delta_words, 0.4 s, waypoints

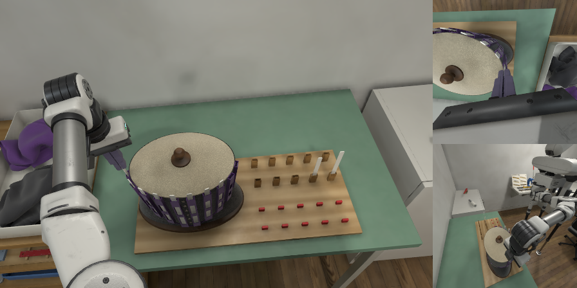R -256 604 413, 11 99 2, -95 11 -30, 1. Base. Camera 868, -4 79 61, 100 6 0

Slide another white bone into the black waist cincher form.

R right 4 down 29 tipaway 0 close 1 B500500500
